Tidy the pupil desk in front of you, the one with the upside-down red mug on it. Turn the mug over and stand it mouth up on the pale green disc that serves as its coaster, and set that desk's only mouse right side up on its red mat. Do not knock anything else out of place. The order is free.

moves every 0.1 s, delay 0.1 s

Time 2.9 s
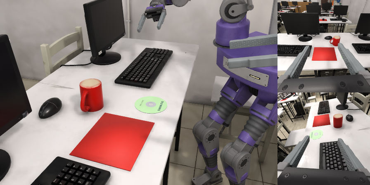C529 R511571515474539412410524537080e578473542 L548547374409524533532490594080e629475433

hold
R496502495502501500500
R491504487505502499500
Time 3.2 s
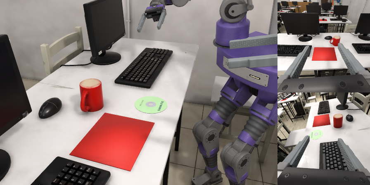C529 R510572514473541413411523539080e578472541 L548547374409524533532490594080e629475433

R485506477508503498500
R479509468511504497500
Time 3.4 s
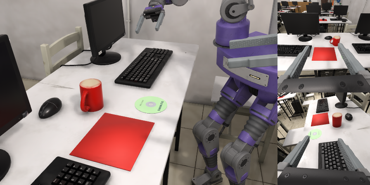C529 R508573510472546415412522541080e581472539 L548547374409524533532490594080e629475433

R475511463512504497500
R473511462512504497500
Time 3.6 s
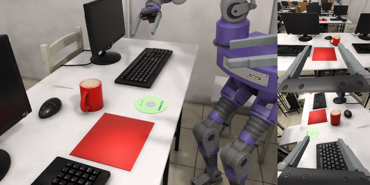C529 R502576502471554421413521545080e583471536 L548547374409524533532490594080e629475433

R473511463512505497500
R473511463512505498500
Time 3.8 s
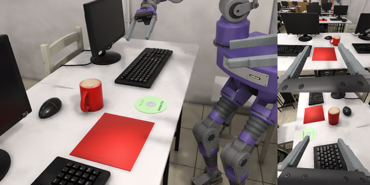C529 R497578494471561427415519550080e584471535 L548547374409524533532490594080e629475433

R473512462512505498500
R473512462512505497500
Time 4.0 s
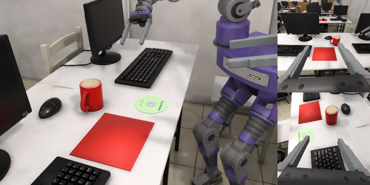C529 R491581485469568434417515554080e582471533 L548547374409524533532490594080e629475433

R474512463512505497500
R474513464512504497500
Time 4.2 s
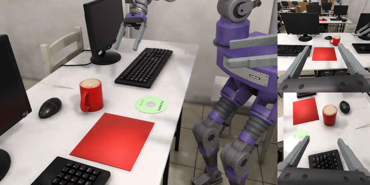C529 R484584475469576443420511559080e579473530 L548547374409524533532490594080e629475433

R474514464512504498500
R473514464512505498500
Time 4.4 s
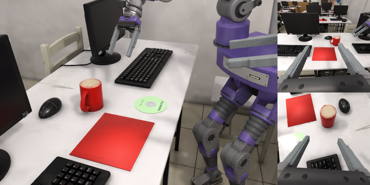C529 R480586470469580449421508561080e574475527 L548547374409524533532490594080e629475433

R475515465512504497500
R476516467512504497500
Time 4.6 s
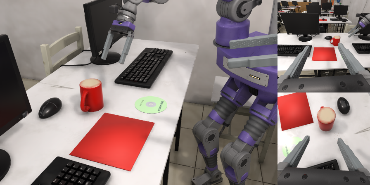C529 R474589462469585457423505564080e569479522 L548547374409524533532490594080e629475433

R480515474509503498500
R487512484505502499500
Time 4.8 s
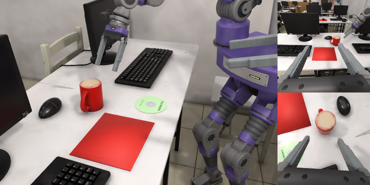C529 R470593456470589465425501566080e564483518 L548547374409524533532490594080e629475433

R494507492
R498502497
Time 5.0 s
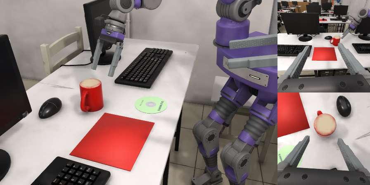C529 R468595454470589466426500567080e562484516 L548547374409524533532490594080e629475433

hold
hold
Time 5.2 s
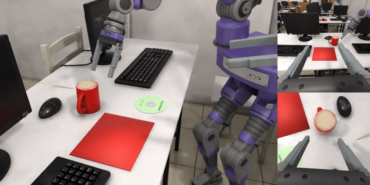C529 R468595454470589466426500567080e562485516 L548547374409524533532490594080e629475433

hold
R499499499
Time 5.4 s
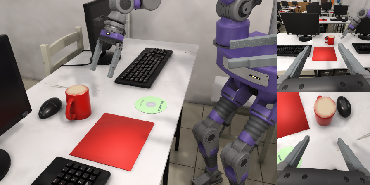C529 R468595454470589466426500567080e562485516 L548547374409524533532490594080e629475433

R493494491499499501500
R488490483499498501500
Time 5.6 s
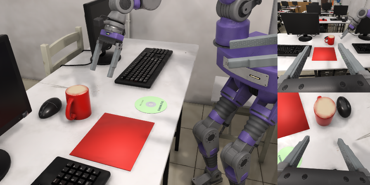C529 R466593451470589465425500566080e561485515 L548547374409524533532490594080e629475433

R486498481
R487508484
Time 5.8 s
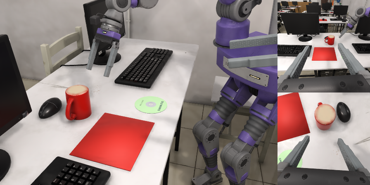C529 R464593448470589465425500566080e560487514 L548547374409524533532490594080e629475433

R492508490
hold
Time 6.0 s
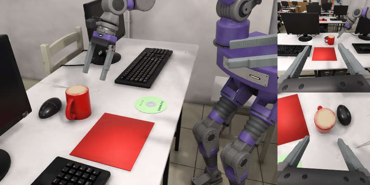C529 R461595445470589465425500566080e557489512 L548547374409524533532490594080e629475433

hold
hold
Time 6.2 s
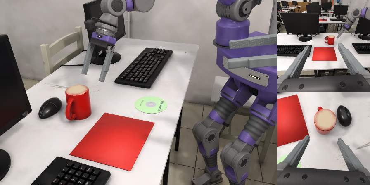C529 R462594446470589465425500566080e557489512 L548547374409524533532490594080e629475433

R498495497499499501500
R495491494
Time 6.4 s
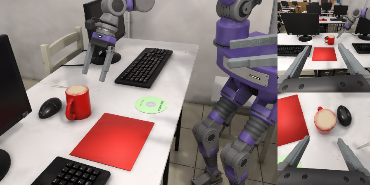C529 R461593445469588464424500565080e558489512 L548547374409524533532490594080e629475433

R493498492
R493507490
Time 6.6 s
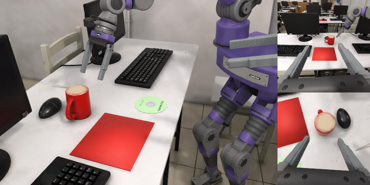C529 R460593443469588464424500565080e557490512 L548547374409524533532490594080e629475433

R495508493
R498503498
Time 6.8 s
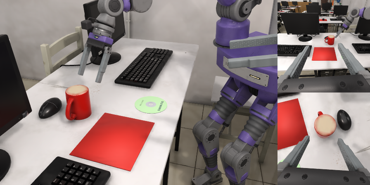C529 R459595442469588464424500565080e555492510 L548547374409524533532490594080e629475433

hold
hold
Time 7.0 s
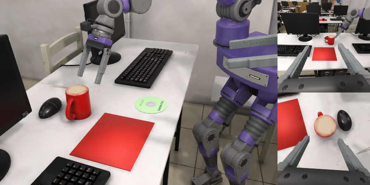C529 R459595442469588464424500565080e555492510 L548547374409524533532490594080e629475433

R495507495
R490516490
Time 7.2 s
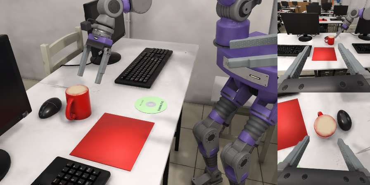C529 R457597440469588464424500565080e555493510 L548547374409524533532490594080e629475433

R486523485
R484526483
